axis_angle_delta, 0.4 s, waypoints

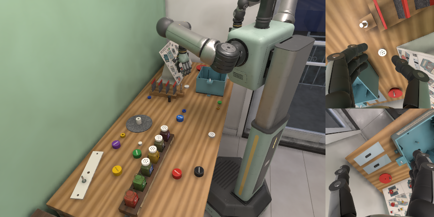R 400 -336 269, 1 0 -100, 0 100 0, 126, tips 0 -75 145, 23 74 147, 0 74 147, -23 74 147. L 536 50 160, -1 1 -100, 100 1 -1, 49, tips 0 34 145, 23 -33 147, 0 -33 147, -23 -33 146. Base. Camera -445 984 859, 64 -48 -60, -63 -77 -5

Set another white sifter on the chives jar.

right position: 0.0 -0.1 0.0; rotation: 0.18 -0.97 0.15 0.1
left position: 1.6 -5.9 -6.3; rotation: -0.54 -0.29 -0.79 0.7; gripper: 5.0; thumb: 0.0 0.0 0.0; index: 0.0 -0.1 0.1; middle: 0.0 0.0 0.0; ring: 0.0 0.0 0.0
base: 0.0 0.0 0.0
